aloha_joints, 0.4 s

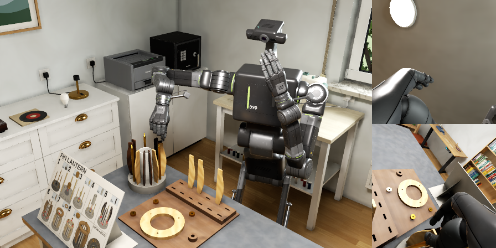R joints 120 95 -110 128 79 -62 25, 370 -362 1110, 4 2 -100, 98 21 4, 5, tips 15 32 124, 16 61 125, 6 44 74, -10 41 66, -21 39 59. L joints 28 -2 -18 136 -60 25 -168, 219 38 1454, -58 -62 53, -64 -4 -76, 96, tips 15 12 123, 21 -106 124, 4 -106 125, -13 -107 122, -28 -104 102. Torso joints 381. Base. Camera 1669 294 1885, -83 -35 -44, -39 92 0
[0.496, -0.033, -0.307, 2.370, -1.050, 0.435, -2.927, 1.00, 0.015, 0.012, 0.123, 0.021, -0.106, 0.124, 0.004, -0.106, 0.125, -0.013, -0.107, 0.122, -0.028, -0.104, 0.102, 2.089, 1.653, -1.920, 2.240, 1.372, -1.090, 0.441, 0.06, 0.015, 0.032, 0.124, 0.016, 0.061, 0.125, 0.006, 0.044, 0.074, -0.010, 0.041, 0.066, -0.021, 0.039, 0.059, 0.381, 0.000, 0.000, 0.000]

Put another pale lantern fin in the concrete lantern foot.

[0.499, -0.031, -0.309, 2.371, -1.052, 0.431, -2.924, 1.00, 0.015, 0.012, 0.123, 0.021, -0.106, 0.124, 0.004, -0.106, 0.125, -0.013, -0.107, 0.122, -0.028, -0.104, 0.102, 2.091, 1.267, -1.992, 2.388, 1.063, -1.333, 1.360, 0.08, 0.015, 0.031, 0.124, 0.016, 0.062, 0.126, 0.006, 0.043, 0.074, -0.010, 0.040, 0.066, -0.021, 0.040, 0.060, 0.381, 0.000, 0.000, 0.000]
